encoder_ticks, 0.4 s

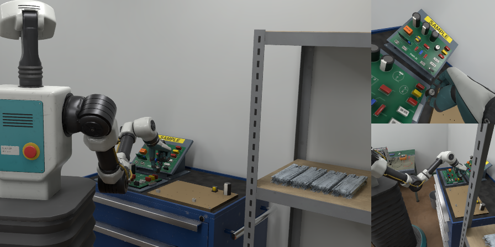R joints 36 -1 83 -18 -83 24, 606 -277 60, 3 -2 -100, 89 -45 3, 9, tips 15 29 124, 15 61 125, 7 44 65, -10 43 57, -22 41 52. Torso joints 452. Base. Camera -1264 -537 590, 98 8 -18, 8 -100 3
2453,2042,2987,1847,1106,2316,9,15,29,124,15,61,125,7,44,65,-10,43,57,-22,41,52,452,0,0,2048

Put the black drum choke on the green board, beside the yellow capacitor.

2452,2027,2997,1975,1137,2120,0,15,36,122,16,54,123,6,44,65,-10,43,57,-21,41,52,452,0,0,2048
